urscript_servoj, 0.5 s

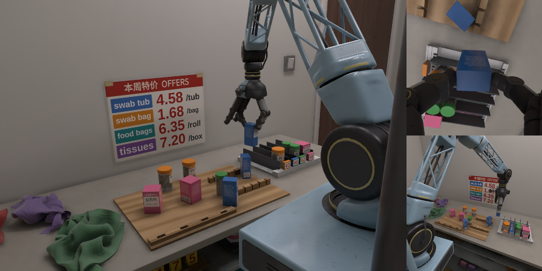R joints 10 28 -24 100 15 53 -48, 649 -306 208, 3 1 -100, 99 13 3, 41, tips 0 -34 175, 30 102 174, 0 30 177, -30 102 174. Torso joints 500. Camera -156 552 499, 76 -58 -28, -61 -79 -4
servoj([0.1705, 0.4970, -0.4182, 1.7468, 0.2685, 0.9329, -0.8317])
rq_move(187)
set_thumb([0.000, -0.034, 0.175])
set_index([0.030, 0.102, 0.174])
set_middle([0.000, 0.030, 0.177])
set_ring([-0.030, 0.102, 0.174])
set_torso([0.500])

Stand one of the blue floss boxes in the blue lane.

servoj([0.3243, 0.5311, -0.4859, 1.7129, 0.3206, 0.9568, -0.8901])
rq_move(211)
set_thumb([0.000, -0.026, 0.174])
set_index([0.030, 0.109, 0.169])
set_middle([0.000, 0.019, 0.174])
set_ring([-0.030, 0.108, 0.169])
